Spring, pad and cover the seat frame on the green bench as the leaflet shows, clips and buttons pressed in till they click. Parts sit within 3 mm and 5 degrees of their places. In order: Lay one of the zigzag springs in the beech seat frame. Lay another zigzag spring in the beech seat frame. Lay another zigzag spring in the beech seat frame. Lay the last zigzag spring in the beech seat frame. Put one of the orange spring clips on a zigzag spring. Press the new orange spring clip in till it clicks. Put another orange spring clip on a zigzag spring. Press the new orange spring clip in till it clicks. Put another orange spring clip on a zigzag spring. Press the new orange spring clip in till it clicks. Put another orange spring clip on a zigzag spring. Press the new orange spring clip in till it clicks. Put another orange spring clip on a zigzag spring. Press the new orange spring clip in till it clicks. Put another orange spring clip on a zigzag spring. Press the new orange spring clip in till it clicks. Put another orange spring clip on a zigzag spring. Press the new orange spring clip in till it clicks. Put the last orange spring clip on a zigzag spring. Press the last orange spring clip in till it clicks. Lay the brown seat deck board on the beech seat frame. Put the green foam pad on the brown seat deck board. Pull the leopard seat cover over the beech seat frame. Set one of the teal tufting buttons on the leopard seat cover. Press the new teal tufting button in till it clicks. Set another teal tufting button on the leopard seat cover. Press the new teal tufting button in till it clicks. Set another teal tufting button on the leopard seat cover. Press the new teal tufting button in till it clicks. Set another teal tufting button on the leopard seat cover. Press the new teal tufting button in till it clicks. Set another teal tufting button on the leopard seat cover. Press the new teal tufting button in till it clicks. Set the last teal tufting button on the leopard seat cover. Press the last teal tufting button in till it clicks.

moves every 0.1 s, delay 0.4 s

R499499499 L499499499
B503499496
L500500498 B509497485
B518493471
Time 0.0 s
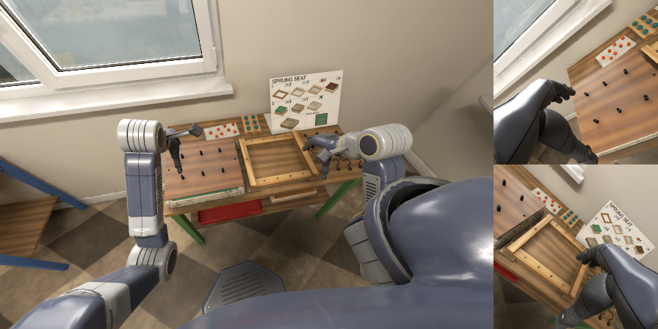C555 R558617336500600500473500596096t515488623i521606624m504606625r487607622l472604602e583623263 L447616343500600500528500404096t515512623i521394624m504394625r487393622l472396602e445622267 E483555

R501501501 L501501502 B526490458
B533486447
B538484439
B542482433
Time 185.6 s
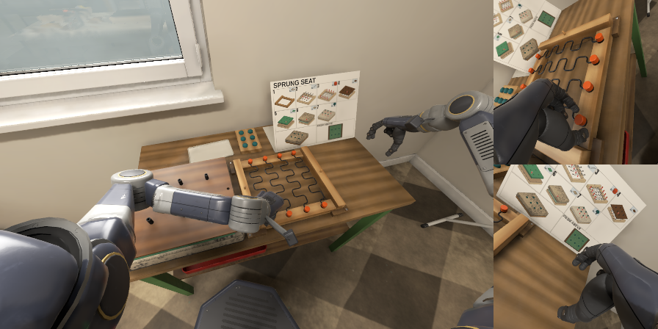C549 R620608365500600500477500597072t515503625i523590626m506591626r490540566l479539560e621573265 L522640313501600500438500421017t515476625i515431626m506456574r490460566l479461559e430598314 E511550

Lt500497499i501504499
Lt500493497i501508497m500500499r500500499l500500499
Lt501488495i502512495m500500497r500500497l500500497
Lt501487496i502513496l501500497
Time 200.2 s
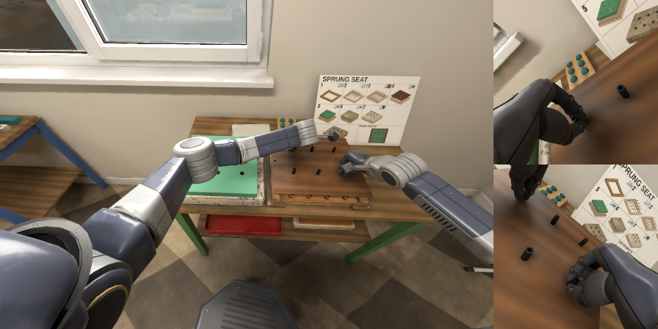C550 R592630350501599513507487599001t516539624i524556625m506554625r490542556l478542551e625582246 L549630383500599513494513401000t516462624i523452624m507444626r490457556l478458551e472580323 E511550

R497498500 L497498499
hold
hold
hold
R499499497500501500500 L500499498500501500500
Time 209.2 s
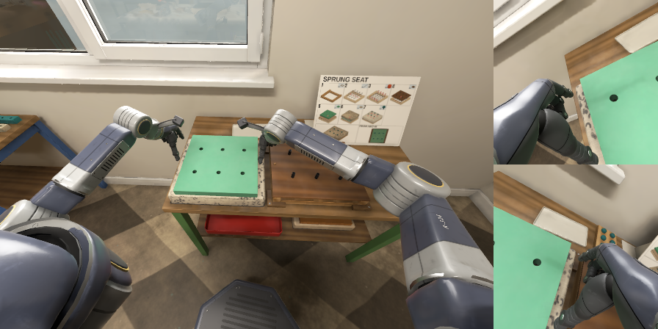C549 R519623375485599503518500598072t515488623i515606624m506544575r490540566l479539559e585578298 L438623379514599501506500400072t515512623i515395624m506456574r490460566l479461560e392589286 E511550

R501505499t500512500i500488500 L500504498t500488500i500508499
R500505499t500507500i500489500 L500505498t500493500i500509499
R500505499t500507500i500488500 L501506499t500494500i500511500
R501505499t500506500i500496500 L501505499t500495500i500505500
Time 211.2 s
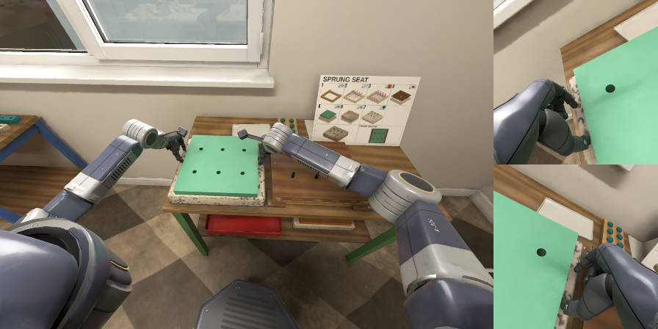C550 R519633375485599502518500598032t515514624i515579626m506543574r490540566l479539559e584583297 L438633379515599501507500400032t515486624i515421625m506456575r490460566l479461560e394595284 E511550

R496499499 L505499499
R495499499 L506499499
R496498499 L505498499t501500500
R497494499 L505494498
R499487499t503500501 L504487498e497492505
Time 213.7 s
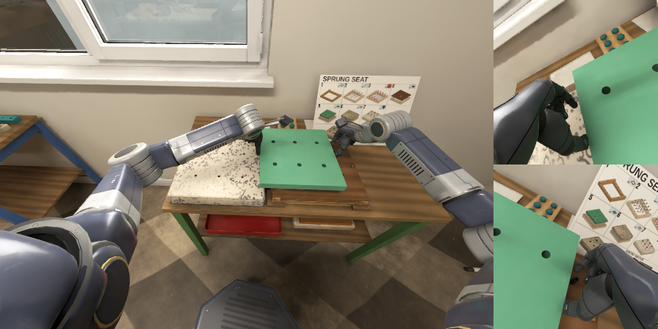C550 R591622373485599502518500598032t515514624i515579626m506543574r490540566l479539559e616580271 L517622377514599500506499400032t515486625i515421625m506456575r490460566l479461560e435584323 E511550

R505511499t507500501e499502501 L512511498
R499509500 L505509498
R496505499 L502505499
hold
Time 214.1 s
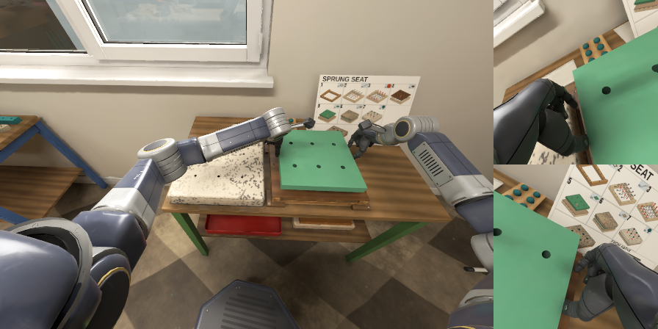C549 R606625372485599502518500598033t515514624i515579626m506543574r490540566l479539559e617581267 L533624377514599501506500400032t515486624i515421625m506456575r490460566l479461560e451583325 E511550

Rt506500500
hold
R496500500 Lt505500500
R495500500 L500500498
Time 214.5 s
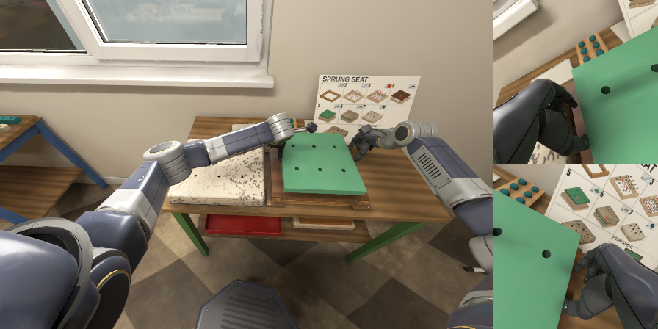C549 R608628372485599503518500598032t516514625i515579626m506543574r490540566l479539559e617582266 L535628377514599501506500400032t516486624i515421625m506456575r490460566l479461560e454584325 E511550

R494500500t505499500 L500500497
R496500499t504499500 L498499498t504501500
R499500499 L496499499
R501500499t503499500 L495500499
R503501499 L495501499t502501500
R504503499t501500500 L495503499
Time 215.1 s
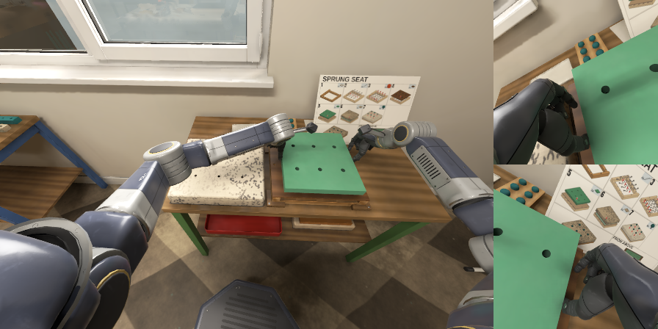C549 R607628372485599503518500598032t516515625i515579626m506543574r490540566l479539559e617582267 L535628377514599501506500400032t516485624i515421625m506456575r490460566l479461560e454585325 E511550

R503504499t498500500 L494504499t498500500
R502504499t496500500 L494504500t496499500
R503504498 L495504500
R503503498 L496504499e497499500
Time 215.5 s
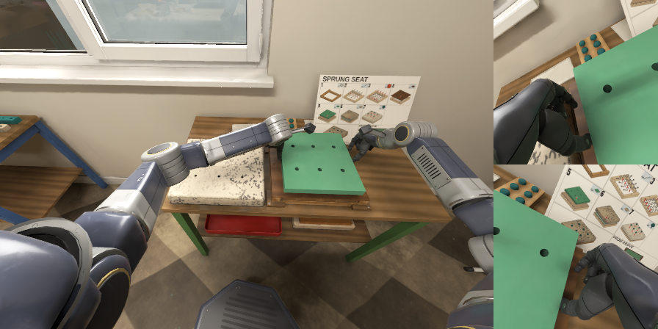C549 R608628372485599503518500598033t519514625i515579626m506543574r490540566l479539559e617582266 L533628377515599500506500400033t519486624i515421625m506456575r490460566l479461560e452585325 E511550

R503502499 L496502499t499500500
L496500500
R500499499
hold
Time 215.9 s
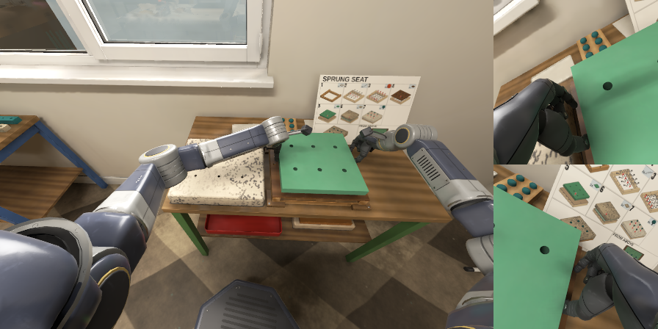C549 R610631372485599503518500598033t516514625i515579626m506543574r490540566l479539559e617583266 L531630377515599501506500400032t516486624i515421625m506456575r490460566l479461560e450587324 E511550

hold
hold
hold
R498498500 L498499499
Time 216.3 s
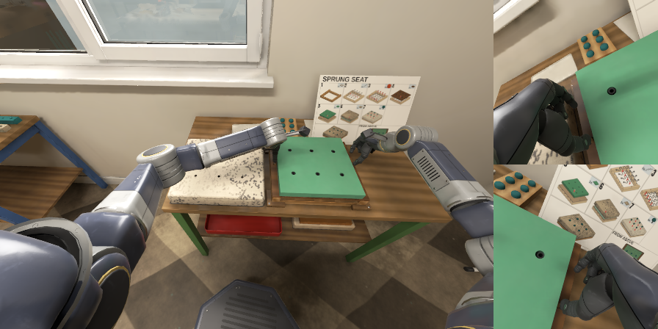C549 R611632372485599503518500598033t516514625i515579626m506543574r490540566l479539559e617584266 L530631377515599501506500400032t515486624i515421625m506456575r490460566l479461560e449586324 E511550

R497498500 L497499499
R497499499
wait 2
R499493499t500497500i500504500 L499494499t500503500i500496500
R499488499t500489500i500512500 L499488499t500512500i500488500
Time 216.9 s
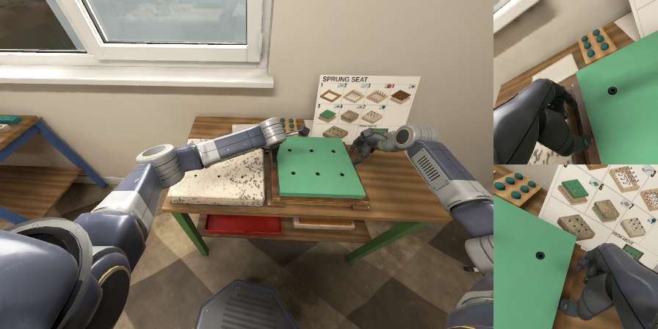C549 R611631372485599503518500598033t516514625i515579626m506543574r490540566l479539559e617584266 L530631377515599501506500400032t515486624i515421625m506456575r490460566l479461560e449586324 E511550

R499484499t500486500i500514500 L499485499t500515500i500486500
R497483499 L497484499t500511500i500490500
R485486498500499499500 L484487498
R471491497e500494503 L467491498500501501500e472499497
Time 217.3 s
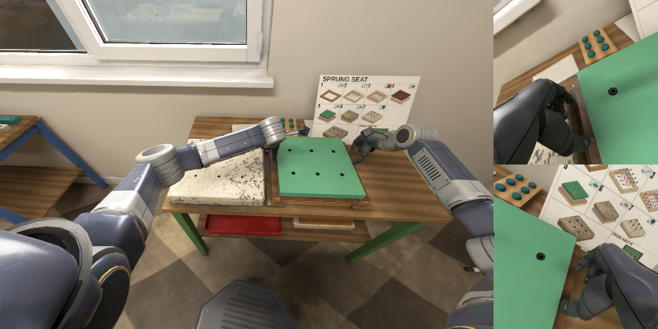C550 R610630372485599503518500598034t516513625i515580626m506543574r490540566l479539559e617583266 L530630377515599501506500400033t515486624i515420625m506456575r490460566l479461560e449586324 E511550

R460495496500498498500e499496505 L455496497500501502500e462501493
R456498496500498498500e496499507 L450498496500502502500e458506488
R454499496500498499500e494500510 L449500496e458506484
R455499496500498498500 L449499496500502502500e459504482
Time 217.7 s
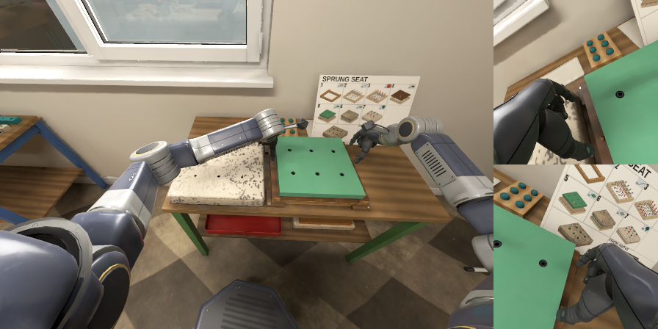C549 R606624372486599503517500599054t516499625i515594626m506543574r490540566l479539559e617581266 L525624377514599501506500400055t515501624i515406626m506456575r490460566l479461560e446584325 E511550

R455500495500498498500 L449499496500502502500e461505479
R455500495 L449500496500502502500e463503477
R455499496500498499500 L449500496500502502500e466501476
R455499496500498498500 L450499496500502502500e468501474
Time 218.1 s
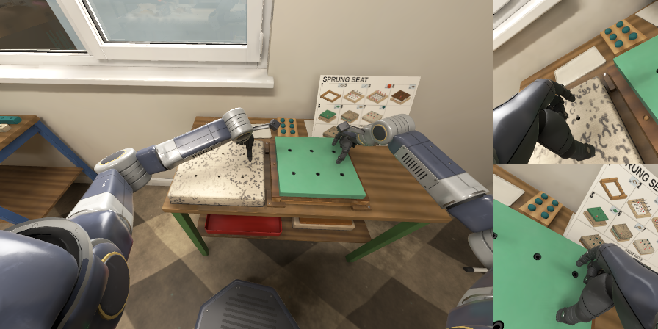C549 R588623371488599502514499599055t515499625i515594626m506543574r490540566l479539559e617580269 L503623376512599501503500400055t515501624i515406626m506456575r490460566l479461560e428586320 E511550

R455499495500498498500 L450499496e470500472
R455499495500498498500 L450499496500501502500
R456499496500498498500 L449499496500502502500
R456500496e478497522 L450500496500502502500
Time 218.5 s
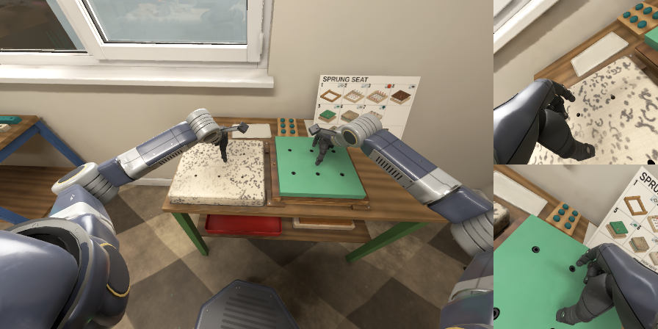C549 R570623370490599502512499599055t515499625i515594626m506543574r490540566l479539559e613580275 L483623375509600501501501400055t515501624i515406626m506456575r490460566l479461560e410588309 E511550

R456499496500499498500 L450500496500502502500e480496472
R457499496500498498500 L451500496500502502500e482494473
R462502496500498499500 L456502496500501502500
R468507496500499499500 L463506496500501502500
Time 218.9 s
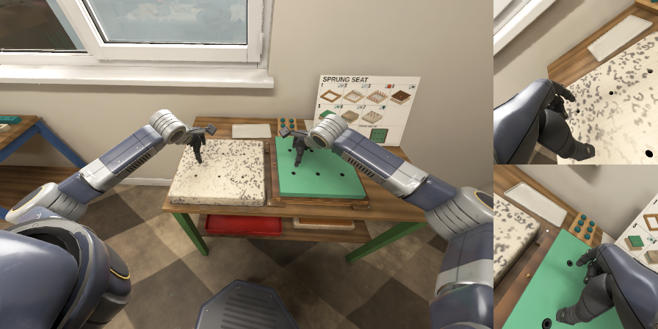C549 R548623368494600502509499600055t515499625i515594626m506543574r490540566l479539559e606579284 L458623374507600501498501400055t515501624i515406626m506456575r490460566l479461560e398588296 E511550

R478513497500499499500 L475512497
R487517498 L486516498
R495517498 L494517499
R499515498 L499514499
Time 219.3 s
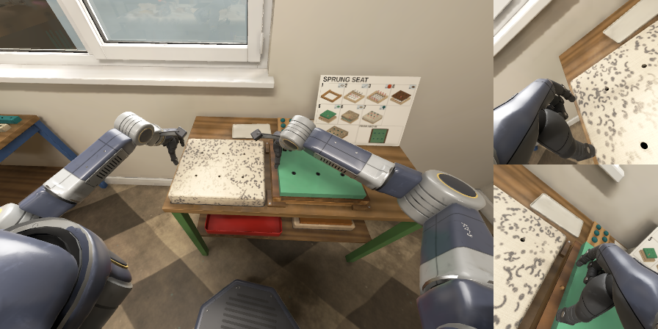C549 R530624367496600501507499600055t515499625i515594626m506543574r490540566l479539559e596578293 L437624373504600501495501400055t515501624i515406626m506456575r490460566l479461560e390587283 E511550

R501508499 L501507499
L501501499
hold
hold
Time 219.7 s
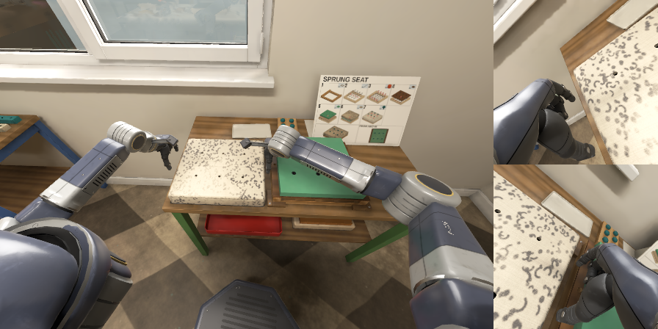C549 R524631367497600501506499600055t515499625i515594626m506543574r490540566l479539559e590581295 L431631372503600500495501400055t515501624i515406626m506456575r490460566l479461560e389590278 E511550

hold
hold
R501499499
R502499499 L502499499
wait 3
R500505498e500499500 L501504498500501500500
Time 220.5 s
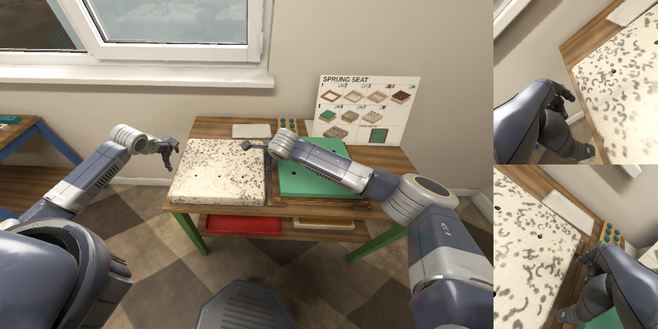C549 R524633367497600501506499600055t515499625i515594626m506543574r490540566l479539559e590582294 L431633372503600501495501400055t515501624i515406626m506456575r490460566l479461560e390592277 E511550

R500511497 L501510497
R501513498 L500512498
R501512499 L500511499
R501510499 L500509499e501502500
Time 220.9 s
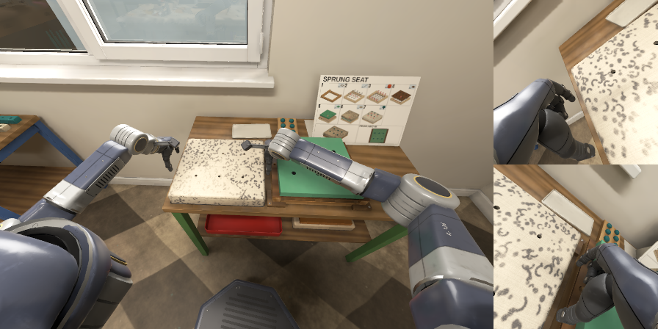C549 R525633367497600501506499600055t515499625i515594626m506543574r490540566l479539559e590582294 L431633372503600501495501400055t515501624i515406626m506456575r490460566l479461560e390592278 E511550

R501507499 L501507498
R500503499 L500503499
L500500499
hold
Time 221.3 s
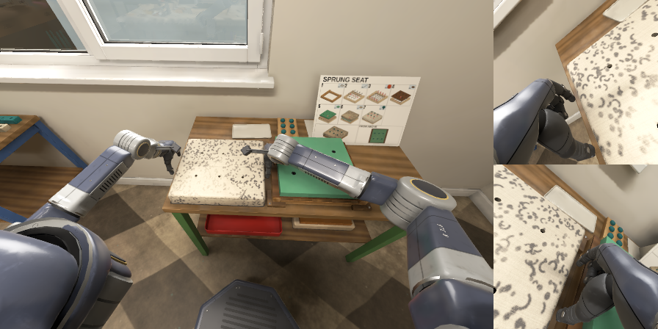C549 R525637366497600501506499600055t515499625i515594626m506543574r490540566l479539559e590584294 L431637372503600500494501400055t515501624i515406626m506456575r490460566l479461560e391594276 E511550

hold
R499500499 L504499499
R496500499 L507499499
R494499499 L509499499
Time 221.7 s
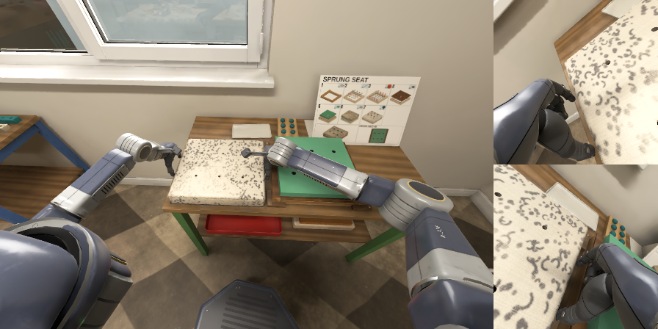C549 R524640366497600501506499600055t515499625i515594626m506543574r490540566l479539559e589585293 L431640372503600500494501400055t515501624i515406626m506456575r490460566l479461560e391595276 E511550

R493499499 L509499499
R493499499 L509499498
R493498498 L509498498
R494493498t505500500i503500500 L508493498t505500500i503500500
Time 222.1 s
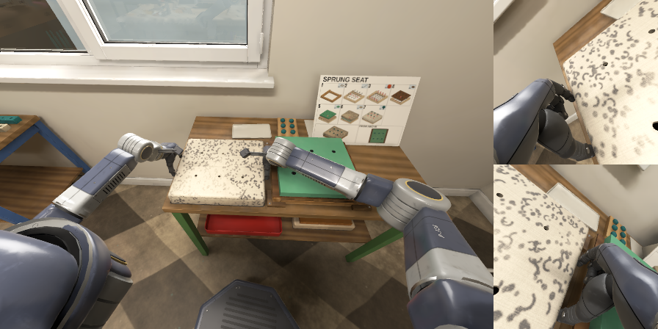C549 R523640367497600501506499600055t514499625i515594626m506543574r490540566l479539559e589586294 L432640372503600500494501400055t514501624i515406625m506456575r490460566l479461560e391595276 E511550

R494486498t506500500 L508487498t506501500
R494476498t507500500i504500500e500487505 L508477498t507501500i504500500
R495467498t508500500e501483506 L508468499t508501501i505500501
R497463497t509500500i505501500e503482505 L511463499t509501501
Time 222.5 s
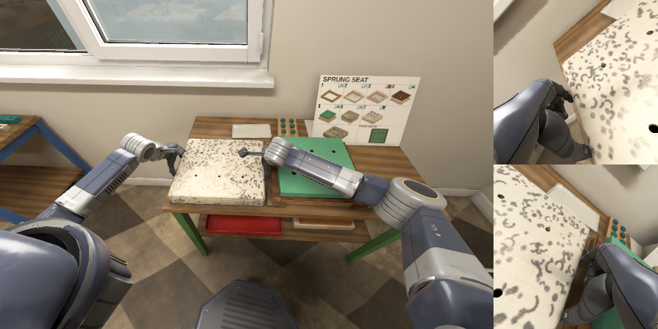C549 R523640367498600501507499600054t511499624i512594625m506543574r490540566l479539559e587586294 L433640372502600500495500400054t511500624i512406625m506456575r490460566l479461560e392595277 E511550

R501463497t510499501 L515463498t509501501i505500501e496480515
R510468498t510499501i505500501 L524469498t510501500i506500500
R520477498t510499501i505500501 L535477498t507500500i504501500
R530486497t511499500i505500501 L546487497t504494501i502507501m500500498r500500499l500500499
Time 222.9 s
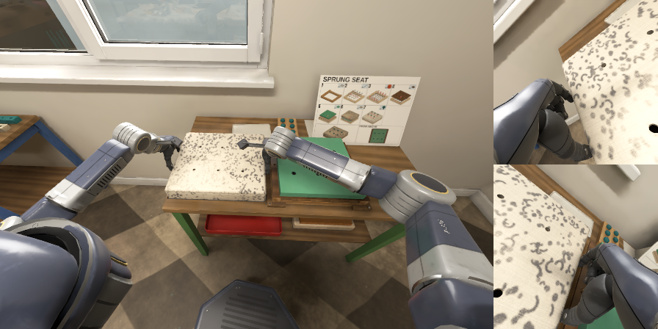C549 R523630367498600501507499600054t511500624i513594625m506543574r490540566l479539559e589581296 L434629372502600500495501400055t511501624i513406625m506456575r490460566l479461560e390591279 E511550

R537493497i505500501e526499483 L553494497t503488501i501512501m500500497r500500497l500500497e515496531
R541497497t511500500e527500480 L557497497t504491501i502508501m500500497l501500497e518496533
R543498497t511500500e525502478 L558498497t505495501i503504501m500500497r500500497e523497535
R543498497t511500500e523502477 L558499497t505500500i503501501m500500497r500500497l501499498e526498535
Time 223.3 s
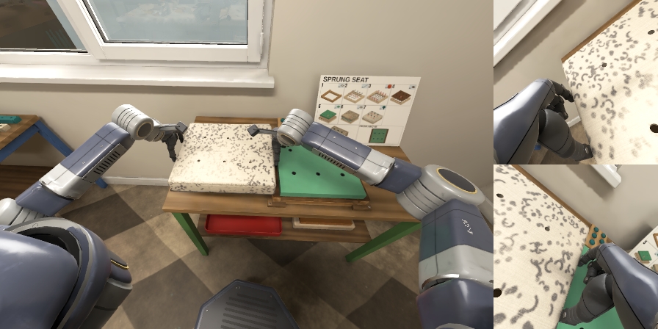C549 R532618367498600501507499600054t512499624i514594625m506543574r490540566l479539559e594575294 L442618372502600501495501400054t512500624i514406625m506456574r490460566l479461560e390585285 E511550

R542498498t511500500e520502478 L557499497t505501500i503500501m500500497e529498535
R542498498t511500500e518502479 L557499496t506502500r500499499l500499499e532498533
R542498498i504501500e516501479 L557498496i504500500m501500500e536497532
R542498498e514501480 L557498496t506503500m500500501r500499501l500501501e538497530
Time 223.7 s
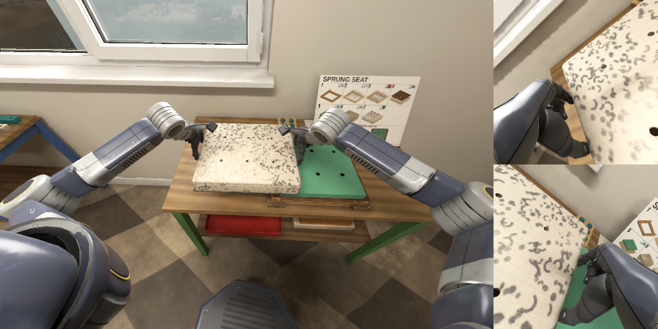C549 R553618366498600501507499600055t514499624i515594626m506543574r490540566l479539559e606576284 L463617371502600500496500400048t509495625i512409625m506456570r490460563l479461556e397584298 E511550

R542498498e512501482 L557499496m500500502e541496528
R542498498t511501501e510501484 L557499496i503499501m500500502r500500502l500501502e543495526
R541498499e508500486 L557498496m500500502e545495523
R541498499i503501499e506500488 L556498496e546495519
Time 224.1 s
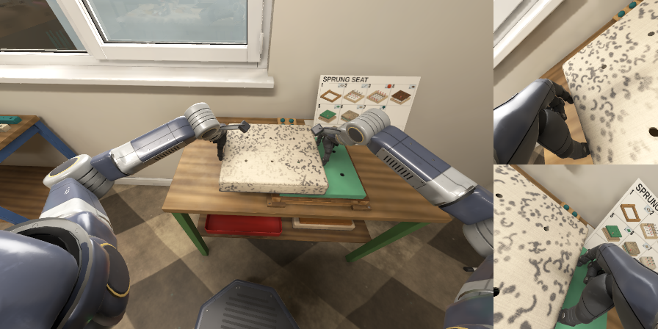C550 R574618365498600501507499600055t515499624i516594626m506543574r490540566l479539559e615577273 L485617371502600500496500400049t509496624i512408625m507456569r490459561l479459555e409582311 E511550

R540498499t511501500e504500491 L555498496m500500501r500500501e547494516
R537500499t504504500i501496500e503501493 L552500496e545495512
R531502499t501510500i500491501m500500497r500500497l500501498 L546502496m500500501l500500501
R516505500l501500497 L531506496
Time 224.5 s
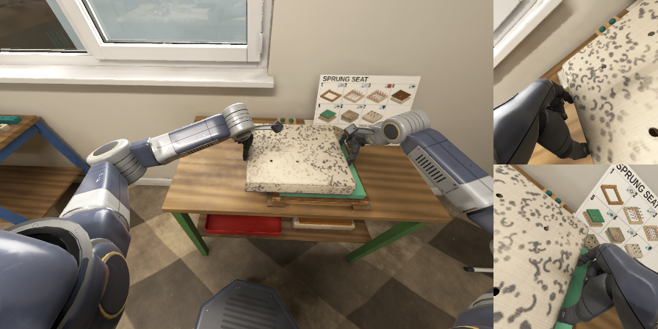C550 R596618364498600501507500600055t515499625i516594626m506543574r490540566l479539559e620577264 L506617370502600500496500400049t509496624i511408626m506456571r490459563l479461557e426580321 E511550

R502508500t503506501i502495502m500500497r500500497l501501497 L515508496
R494505500t503501501i502499501m500500497r500500497l501501498 L507505497t506503501
Rt504499501i503500501m500500497l500501498 L505500497500502499500
Rt504499500i503500500r500501498
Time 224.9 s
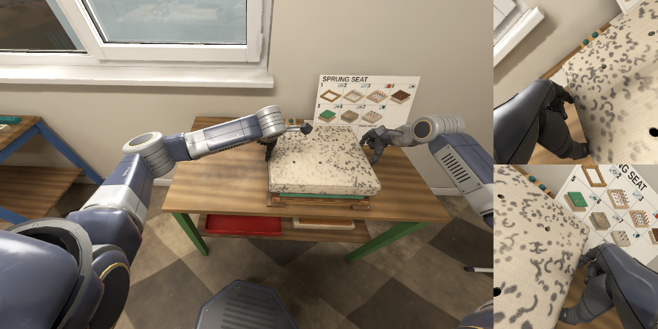C549 R614619363497600501507500600050t512502624i513591625m506543572r490540564l478539558e622577260 L525619369502600500495500400049t509496624i512408626m506456572r490459564l478461558e444579326 E511550

Rt505499500i503501500m500501500r500501500 L505498497t506500500i504500500
Rt505500500i503500500m500500501l500500501 Lt506495500i504505500m500500499l501500499
R492498501t505499500 L503498498t506490501i504511501m500500497r500500497l501499497
R491498502i503500500m500500501r500500501 L503499498t505492501i503509501
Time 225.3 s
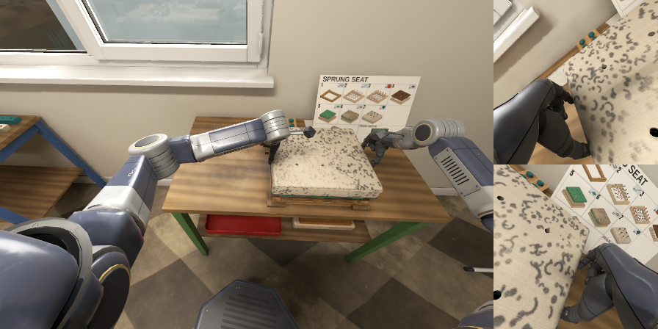C550 R615621363497600501507499600049t510503625i512591626m506543569r490540561l479540555e622579259 L526621369502600500495500400050t509497625i512408626m506456572r490459564l478461558e447580326 E511550

R491501501t505498500i503501500m500500501r500500501l500499501 L503503498t505497501i503504501m500500497
R492506501m500500502r500500501 L504506498t505502500i503499500m500500497r500500497l500500498
R492509500r500500501l500500501 L505508497t504503500i503498500m500500497
R492509500t505498500r500500501 L505509497t504504500i503497500m500500499r499499499
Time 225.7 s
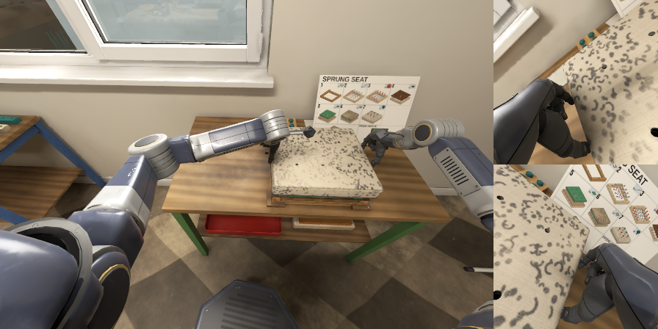C549 R615622364497600501507499600049t510503624i512591625m506544569r490541561l479540556e621579259 L526621370502600500495500400044t510493625i512413626m506456570r490459562l479460556e447580326 E511550

R493508500m500500501l501500501 L504508497t504505500i503497500m500500501r499499501l500500501
R493506500i503502500r500500501 L504506497i503496500m500500502r500500502l500500502
R493505500 L504505497m500500503r500500502
R494505500 L504505497t505504500r500500502l501501502
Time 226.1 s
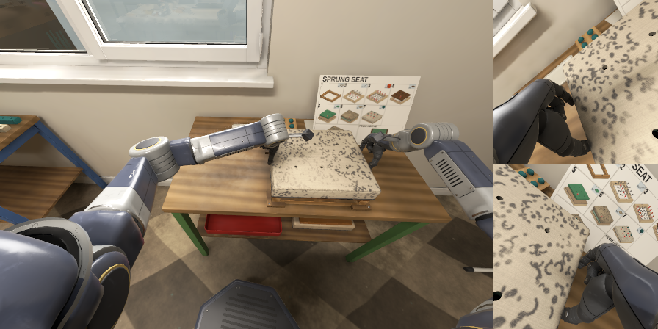C550 R615625364497600501507499600049t510503624i512591625m506544571r490541563l478540557e621580259 L526625370502600500495500400044t511493625i512412626m506456567r490459559l479460554e446582326 E511550

R494506500m500500501 L503506497500501499500t505504500m500500502r500500502e502500500
R494506500500499500500 L503506498i503498500m500500502
R494505500l500500501 L503505498l500500501
R495504499 L503505497r500500501
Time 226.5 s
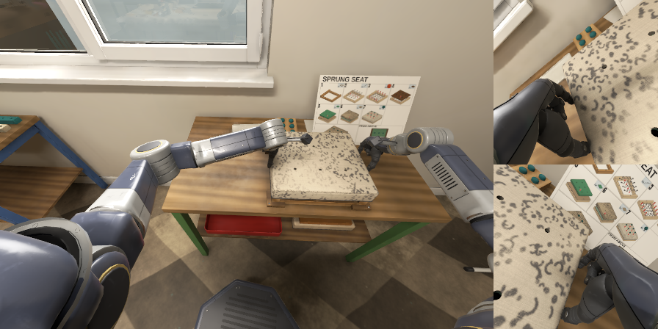C549 R615628364497600501507499600049t510503624i512591625m506544572r490541564l479539558e620582259 L526628370502600500495500400047t510495625i512410625m506456569r490459561l478460555e446584325 E511550

R495502499 L503503497m500500501
R495501500 L503501498t504504500
hold
Li502498500l500500501
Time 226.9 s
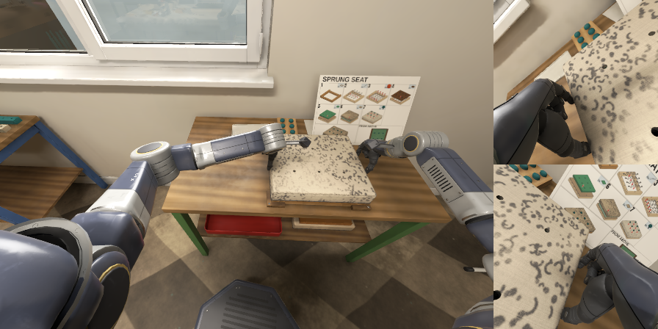C550 R615632364497600501507500600049t511503624i512591625m506544573r490541564l479539558e620584259 L526632370502600500495500400048t511496625i512410625m506456571r490459563l479461557e446584325 E511550

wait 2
R499499499 L500499498
R504498499e501496502 L497498498
R508497499 L493498498
R511495498t501498500r500499501 L489496499r500500501
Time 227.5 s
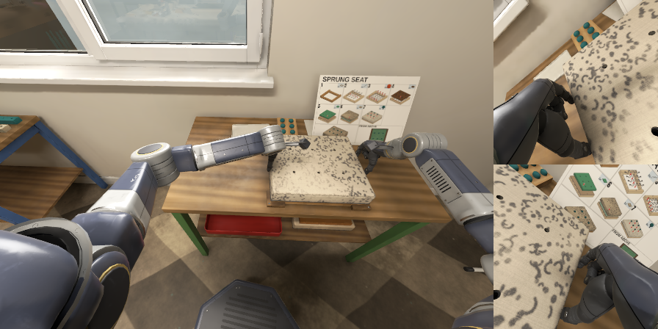C549 R615633364497600501507499600049t511503624i513591625m506544573r490541564l479539558e619585259 L526633370502600500495500400049t511497625i513409625m506456572r490459564l478461558e446585324 E511550

R511489496t500498500i500502500m500500502r500500502l500500501 L489489501500501500500t501502500i501498500m500500502r500500502l501500501
R508481493t500498500r500500502 L493482505500502500500
R505479485500501500500 L500481514500504500500r500501501e502485506
R502480474 L508484523500507501500
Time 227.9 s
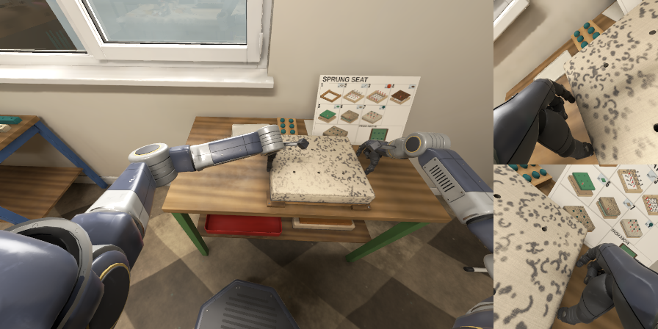C549 R617632364497600501506499600051t514502624i515592625m506544573r490541564l479539558e620584259 L525632369503600500494500400052t514498625i514408625m506456572r490459564l478461558e444585324 E511550

R501482463500502499500e511496468 L517488533500510501500
R499484455500503499500e511496460 L522492540500512500500
R497485450499502500500 L524493544501513500500
R496486451499502500500 L524493543501513500500
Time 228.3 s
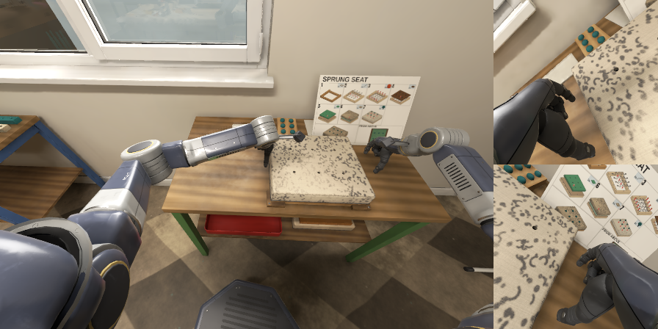C549 R621627362497600501506499600054t515500624i515594625m506544574r490541566l479539559e622581256 L522627371503600500492500400055t515501625i515406625m506456574r490459566l479461559e442582325 E511550

R497489461 L520494535501511500500
R498492471499501500500 L514496526501508500500
R497492475499501500500e500497480 L511497523501507500500
R497492475499501500500e500495479 L511496522501506500500
